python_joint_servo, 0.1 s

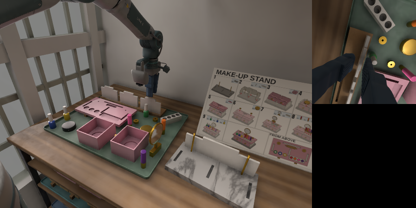R joints 0 63 60 0 56 -94, 750 6 118, 1 0 -100, -100 -8 -1, 20. Torso joints 299. Base. Camera 120 -395 483, 75 44 -49, 52 -85 4
arm.servo_j([-0.007, 1.095, 1.050, 0.004, 0.983, -1.645])
arm.gripper.move(0.020)
torso.move(0.299)
base.move(0.000, 0.000, 0.000)

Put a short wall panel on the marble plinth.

arm.servo_j([-0.007, 1.100, 1.048, 0.004, 0.980, -1.645])
